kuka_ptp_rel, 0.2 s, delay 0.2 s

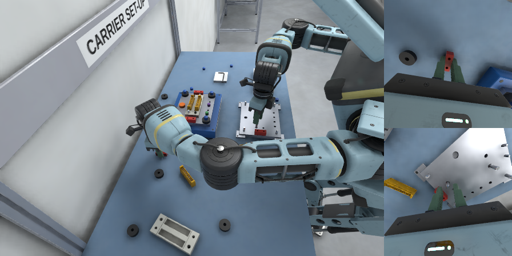R joints 122 2 -91 100 -88 89 -81, 387 75 63, 1 0 -100, 0 -100 0, 25. L joints 115 41 -89 58 88 -87 44, 643 384 17, 0 0 -100, 45 -89 0, 15. Torso joints 381. Base. Camera 195 707 670, 46 -53 -71, -81 -58 -9

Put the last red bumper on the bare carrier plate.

R: PTP_REL {A1 0.09, A2 4.62, A3 0.23, A4 3.77, A5 0.10, A6 0.25, A7 -0.84}
L: PTP_REL {A1 1.46, A2 0.48, A3 0.71, A4 2.15, A5 0.04, A6 -2.06, A7 1.64}
L: GRIP(0.0)
